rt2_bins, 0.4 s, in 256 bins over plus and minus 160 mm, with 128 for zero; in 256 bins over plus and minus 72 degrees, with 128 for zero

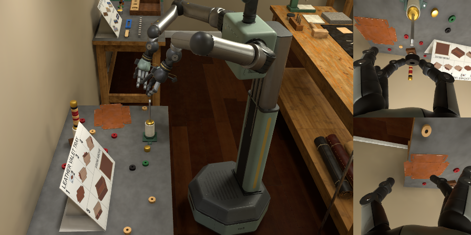R 591 -282 184, 41 4 -91, -9 100 0, 79, tips 0 -49 145, 23 102 130, 0 47 147, -23 103 129. L 566 51 307, 53 0 -85, 2 100 1, 26, tips 0 23 144, 23 -77 145, 0 -21 146, -23 -81 143. Base. Camera 799 1617 1291, -19 -79 -59, -98 21 4

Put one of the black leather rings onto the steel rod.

0 128 128 128 128 128 128 94 128 128 128 128 128 128 128 128 128 128 128 128 125 126 120 128 128 128 231 128 132 130 128 128 129 128 123 130 128 129 129 128 128 128
